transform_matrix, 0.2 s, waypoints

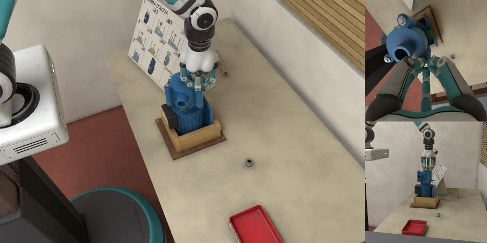R 549 5 283, -4 6 -100, 18 -98 -7, 10, tips 0 -13 147, 13 -4 147, 8 11 147, -7 10 147, -12 -4 147. Base. Camera 305 -639 973, 17 60 -78, 93 -36 -8
matrix: 0.984 0.175 -0.037 0.549 0.178 -0.982 0.063 0.005 -0.026 -0.069 -0.997 0.283; gripper: 0.010; thumb: 0.000 -0.013 0.147; index: 0.013 -0.004 0.147; middle: 0.008 0.011 0.147; ring: -0.007 0.010 0.147; little: -0.012 -0.004 0.147
base: 0.000 0.000 0.000

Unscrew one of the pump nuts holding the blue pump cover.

matrix: 0.958 -0.283 -0.037 0.549 -0.280 -0.958 0.065 0.005 -0.053 -0.052 -0.997 0.283; gripper: 0.009; thumb: 0.000 -0.012 0.147; index: 0.012 -0.004 0.146; middle: 0.008 0.010 0.146; little: -0.012 -0.004 0.146
